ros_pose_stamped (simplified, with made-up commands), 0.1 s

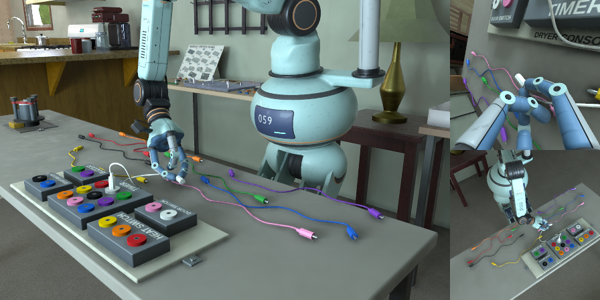R 432 14 745, 23 70 -68, -17 -66 -73, 14, tips 0 28 102, 9 2 144, -8 2 144. Base. Camera 977 729 1068, -67 -68 -28, -71 70 -1
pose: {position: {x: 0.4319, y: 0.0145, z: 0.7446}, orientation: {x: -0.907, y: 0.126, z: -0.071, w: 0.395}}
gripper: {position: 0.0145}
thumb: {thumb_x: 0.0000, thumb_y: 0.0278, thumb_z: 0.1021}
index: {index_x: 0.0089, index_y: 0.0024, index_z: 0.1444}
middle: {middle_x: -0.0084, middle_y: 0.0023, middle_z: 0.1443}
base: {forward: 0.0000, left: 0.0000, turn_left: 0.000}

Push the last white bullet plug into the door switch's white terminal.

pose: {position: {x: 0.4335, y: 0.0160, z: 0.7699}, orientation: {x: -0.929, y: 0.067, z: -0.074, w: 0.355}}
gripper: {position: 0.0000}
thumb: {thumb_x: 0.0000, thumb_y: 0.0279, thumb_z: 0.1015}
index: {index_x: -0.0052, index_y: 0.0017, index_z: 0.1373}
middle: {middle_x: 0.0056, middle_y: 0.0016, middle_z: 0.1372}
base: {forward: -0.0002, left: -0.0001, turn_left: 0.000}
